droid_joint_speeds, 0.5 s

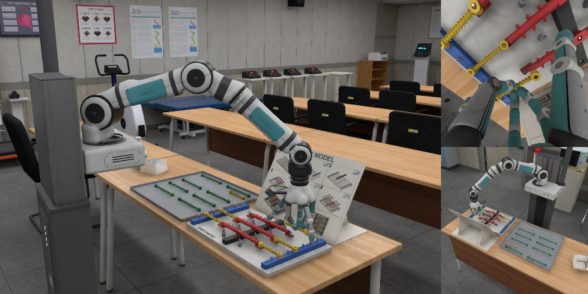R joints 40 65 67 1 48 -45, 568 -427 799, 0 1 -100, 100 7 0, 6, tips 0 -11 146, 100 -33 140, 6 9 145, -6 9 146, -89 -29 145. Torso joints 712. Base. Camera -332 -1440 1404, 50 83 -24, 86 -51 -1

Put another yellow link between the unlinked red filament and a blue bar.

[0.03, 0.10, -0.15, 0.00, 0.04, -0.03, 0.95, 0.000, 0.000, 0.000, 0.000, 0.000, 0.000, 0.000, 0.000, 0.000, 0.000, 0.000, 0.000, 0.000, 0.000, 0.000, 0.000, 0.000, 0.000, 0.000]
